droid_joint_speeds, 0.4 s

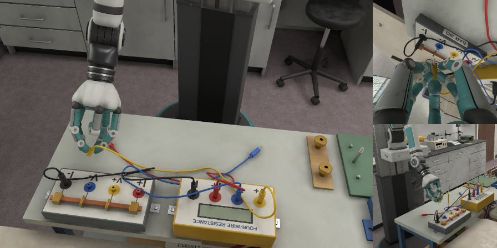R joints 11 43 114 -34 -23 -49, 687 -67 143, 68 9 -73, 16 95 27, 23, tips 0 -26 146, 25 -9 147, 9 7 145, 12 -17 93, -9 -6 145. Torso joints 786. Base. Camera 1047 287 739, -63 -22 -75, -34 94 1

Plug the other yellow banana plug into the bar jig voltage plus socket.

[-0.06, 0.14, 0.05, 0.22, -0.60, 0.34, 0.88, 0.000, 0.000, 0.000, 0.000, 0.000, 0.000, 0.000, 0.000, 0.000, 0.000, 0.000, 0.000, 0.000, 0.000, 0.000, 0.000, 0.000, 0.000, 0.000]
